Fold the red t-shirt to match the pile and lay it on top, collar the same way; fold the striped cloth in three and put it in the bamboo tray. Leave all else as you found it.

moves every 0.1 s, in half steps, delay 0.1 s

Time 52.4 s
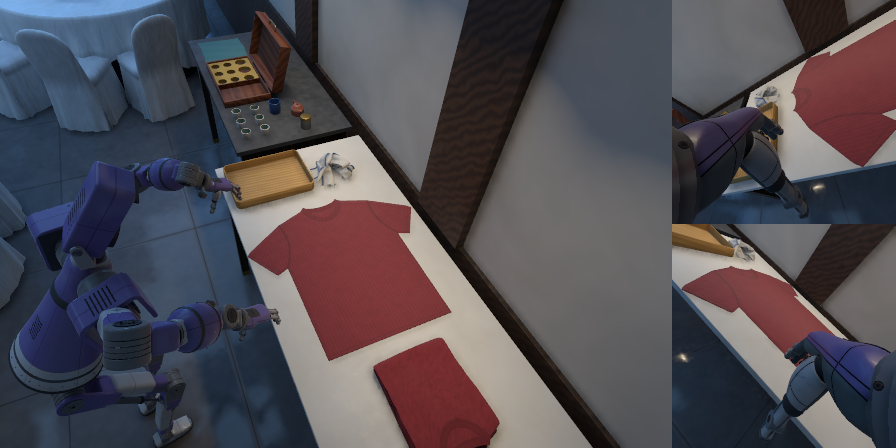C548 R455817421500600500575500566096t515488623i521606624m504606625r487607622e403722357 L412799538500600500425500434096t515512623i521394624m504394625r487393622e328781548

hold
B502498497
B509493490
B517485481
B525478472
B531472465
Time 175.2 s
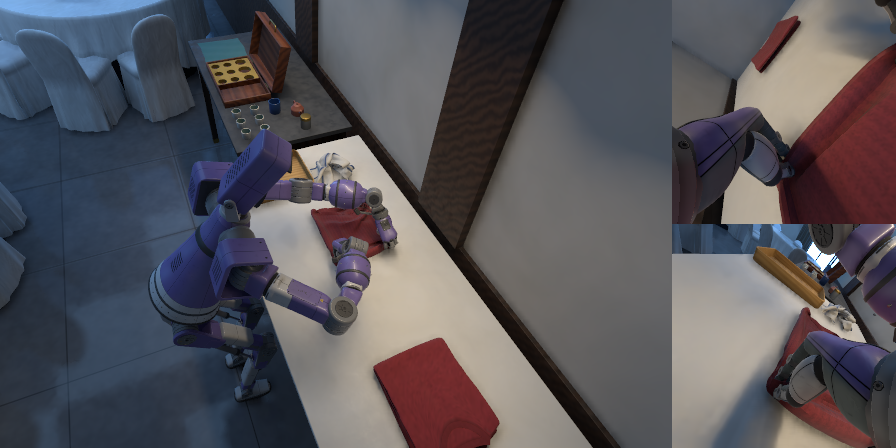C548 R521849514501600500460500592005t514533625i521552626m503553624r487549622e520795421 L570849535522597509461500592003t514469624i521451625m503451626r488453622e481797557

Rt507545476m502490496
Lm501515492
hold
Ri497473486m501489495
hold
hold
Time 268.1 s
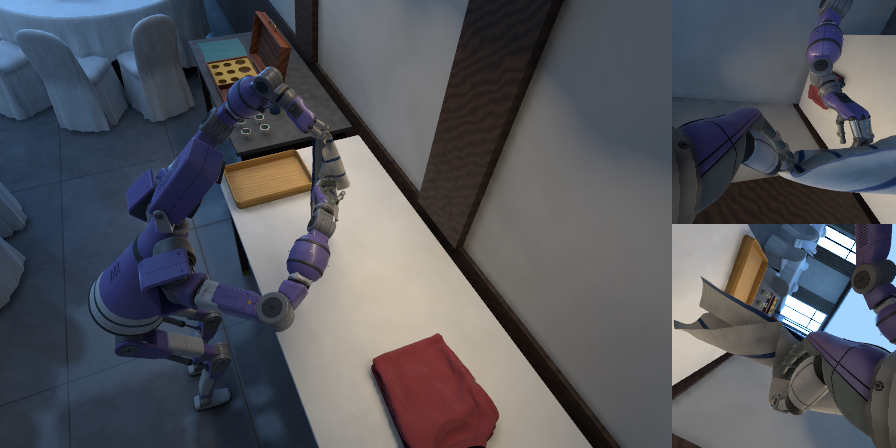C548 R515761523564517575424500565035t515522624i521572625m504572625r488572621e475769407 L500709531566571527459503591000t515460625i521448626m507449626r487453622e412725557

R500504500506500494500t500490500m500509500
R500506500507500493500
R499508501509500494500
R499508501509500494500m500501500
R499506501507500493500
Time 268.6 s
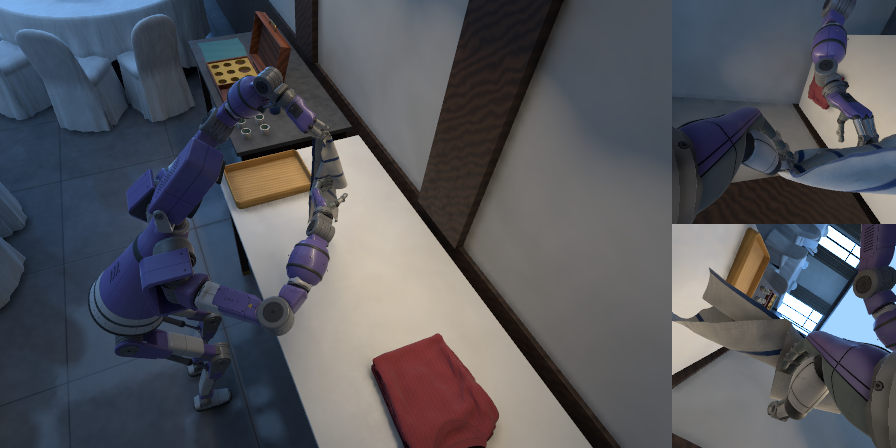C548 R515763523565508575424500565054t515512624i521581625m504581625r488581621e475774406 L500709531566571527459503591000t515460625i521448626m507449626r487453622e412725557

R500502500506500494500
R500504500
R500502500501500499500
R499500501
hold
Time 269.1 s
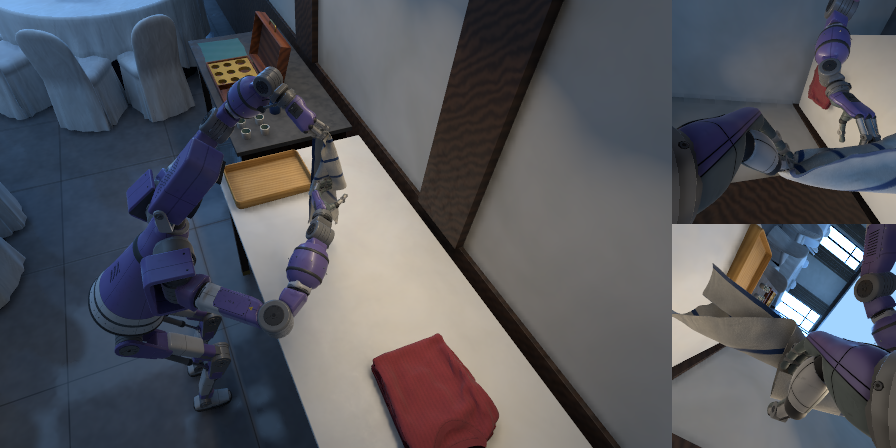C548 R515763523565504576424500565054t515512624i521581625m504581625r488581621e474777406 L500709531566571527459503591000t515460625i521448626m507449626r487453622e412725557

hold
hold
hold
hold
hold
hold
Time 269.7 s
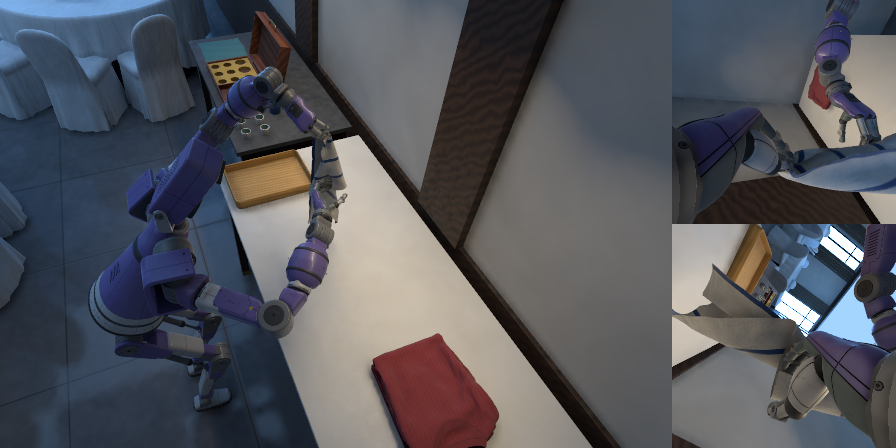C548 R515763523565504576424500565054t515512624i521581625m504581625r488581621e474777406 L500709531566571527459503591000t515460625i521448626m507449626r487453622e412725557

hold
hold
hold
hold
R501500501504498496500
R501502501511498492500
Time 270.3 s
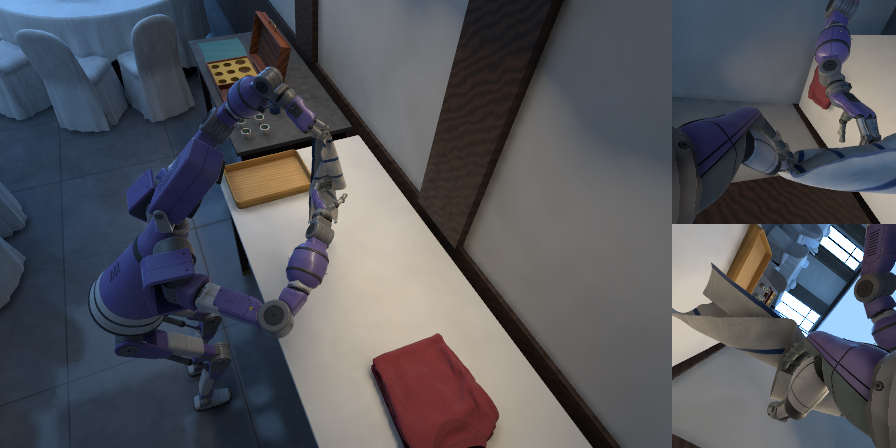C548 R515763523565501576424500565054t515512624i521581625m504581625r488581621e474778406 L500709531566571527459503591000t515460625i521448626m507449626r487453622e412725557

R503504503516500487500
R504502504517500486500
R503502506518500485500
R503504506520500483500
R504504507520500483500
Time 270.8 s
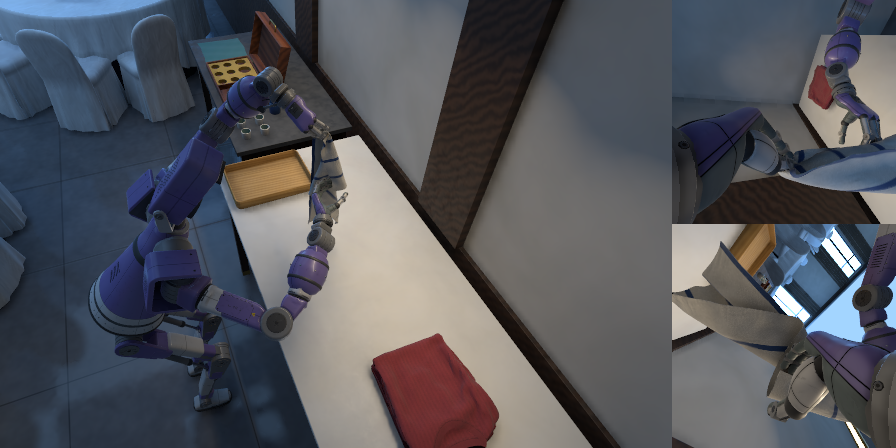C548 R515763524563479575424500565054t515512624i521581625m504581625r488581621e473793410 L500709531566571527459503591000t515460625i521448626m507449626r487453622e412725557

R504504507521500482500e483580542
R506502506521500482500e477584551
R506502506520502483500e474578556
R504502504518502485500e474564556
R503502506517500486500
